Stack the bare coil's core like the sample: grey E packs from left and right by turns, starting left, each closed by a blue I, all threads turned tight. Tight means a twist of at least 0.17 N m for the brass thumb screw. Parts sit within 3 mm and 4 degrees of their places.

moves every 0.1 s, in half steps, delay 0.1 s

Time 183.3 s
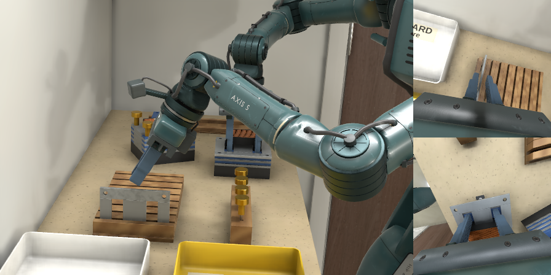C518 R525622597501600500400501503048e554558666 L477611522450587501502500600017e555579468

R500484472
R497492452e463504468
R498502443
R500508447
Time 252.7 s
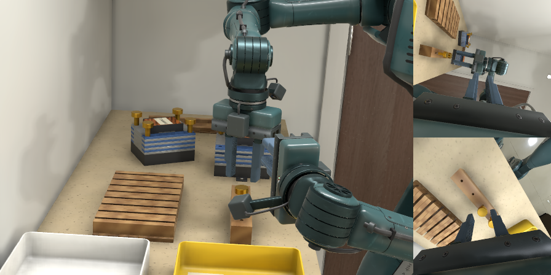C518 R522612533500600500590500456037e524552607 L529582487476499597500400499017e614600443

hold
R500506500
R500514500
R500522500
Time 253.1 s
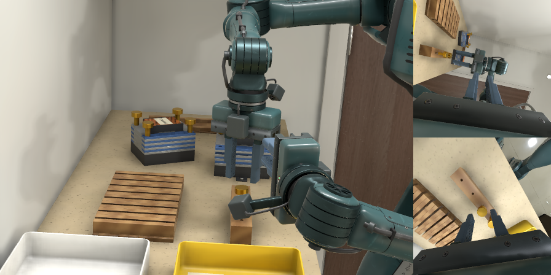C518 R522613532501600500590499456037e524552607 L529582487476499597500400499017e614600443

R500528500
R500526500
R500518500
R500508500
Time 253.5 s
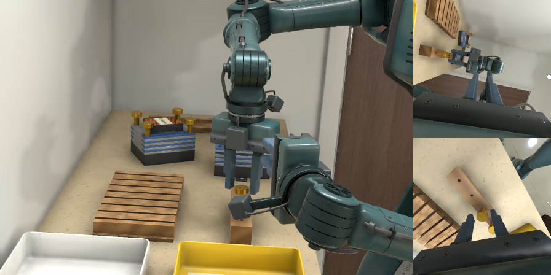C518 R522618532501600500590499456037e525555607 L529582487476499597500400499017e614600443

hold
hold
R500500500500500500477
hold
hold
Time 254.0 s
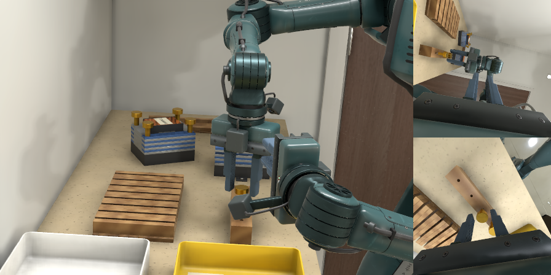C518 R522619532501600500590499456030e525556607 L529582487476499597500400499017e614600443

hold
hold
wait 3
R500490500
R500478500e497480498
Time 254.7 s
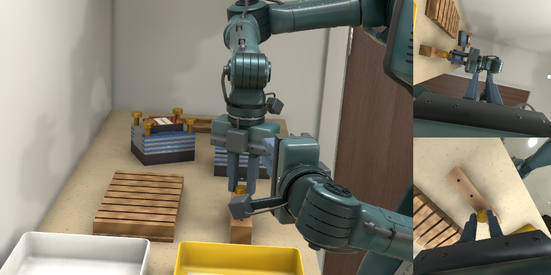C518 R522619532501600500590499456024e525556607 L529582487476499597500400499017e614600443

R500458500
R500440500
R500426504
R504426514
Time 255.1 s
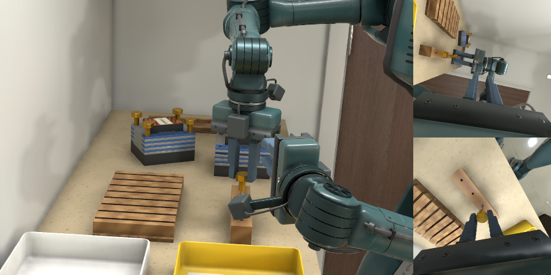C518 R522610532500600500590500456024e524550607 L529583487476499597500400499017e614601443

R509436537500498500500
R516458562
R520480590
R528496610
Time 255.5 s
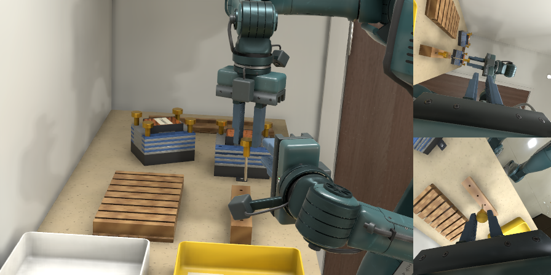C518 R524597540500600500590500457024e524544615 L529583487476499597500400499017e614600443

R531504621e534498618
R530508625e547496623
R530508622
R531508621
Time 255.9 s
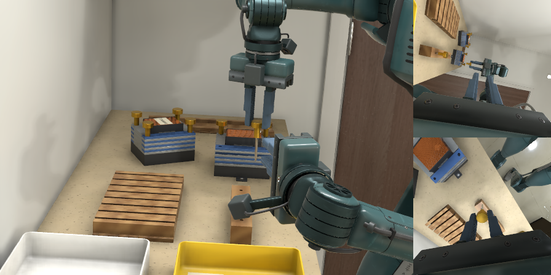C518 R531598568500600499590500457024e535544647 L529583487476499597500400499017e614601443

R530508618
R527510607
R520514583
R513514554
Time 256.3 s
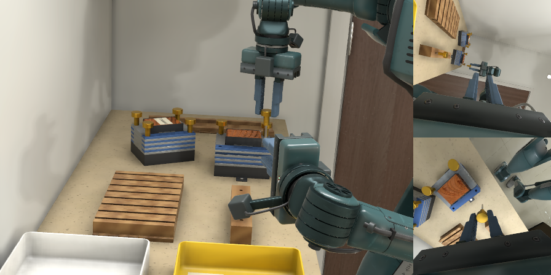C518 R537599592500600499590500457024e552545667 L529582487476499597500400499017e614601443

R507512529
R502508513
hold
R500502500
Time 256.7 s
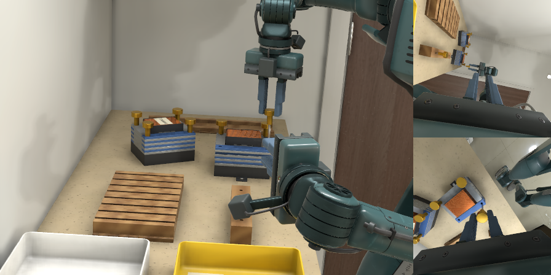C518 R538601597500600500590500457024e556545670 L529582487476499597500400499017e614601443

hold
hold
R500502500501500503500
R499504502
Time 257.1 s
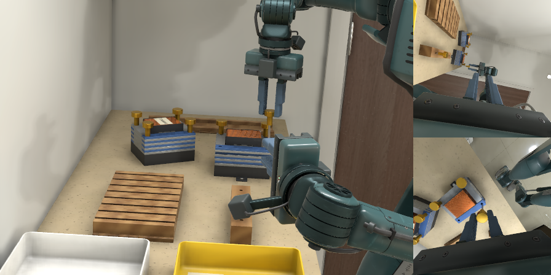C518 R538602597500600500590500457024e556545670 L529582487476499597500400499017e614601443

R499508502501500503500
R499510502
R502514501499500502500
R502516501
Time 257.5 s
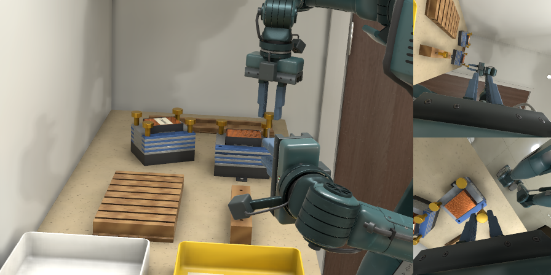C518 R538604597498600500590501457024e557546670 L529582487476499597500400499017e614601443

R502518501
R500520500
R500518500
R500512500
